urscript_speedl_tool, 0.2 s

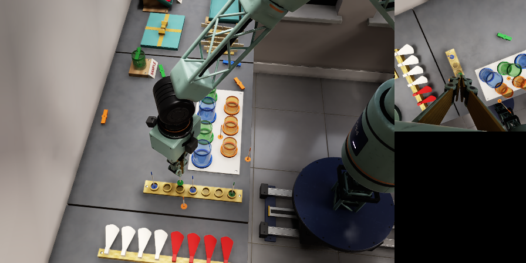R -55 1015 532, -1 100 0, 59 0 81, 1. Base. Camera 1979, 0 84 55, 100 0 0

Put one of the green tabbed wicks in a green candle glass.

speedl(in_tool([0.037, 0.144, -0.151, 0.00, 0.00, 0.00]), a=5)
rq_move(255)
set_base([0.000, 0.000, 0.00])
